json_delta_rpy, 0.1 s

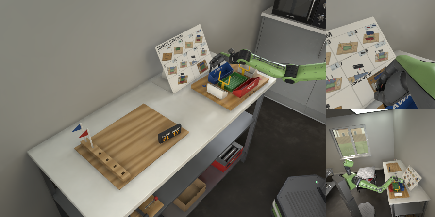R 642 -609 978, 75 -10 -65, -13 -99 0, 6, tips 15 36 124, 21 57 125, 4 58 125, -12 52 122. Base. Camera 1081 865 1917, -7 -75 -65, -100 10 0

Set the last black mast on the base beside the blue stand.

{"arm": {"position": {"x": 0.0, "y": -0.2, "z": -2.6}, "grip": 0.00}}
